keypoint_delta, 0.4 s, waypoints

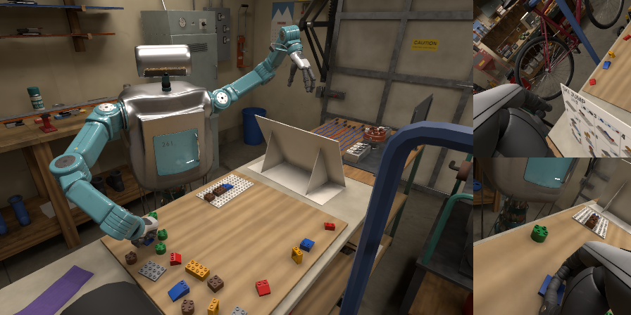R -292 644 666, -22 97 13, 52 0 85, 0, tips 18 40 106, 19 50 107, 6 45 63. L 262 250 1159, 0 100 0, -52 0 85, 96, tips 15 12 123, 21 -106 124, 4 -106 125. Base. Camera 657, 0 45 89, 100 -1 0

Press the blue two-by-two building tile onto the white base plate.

R500500500490500484510500516t498480501i498525501m500499507 L500500500500501500500500500 B500500500
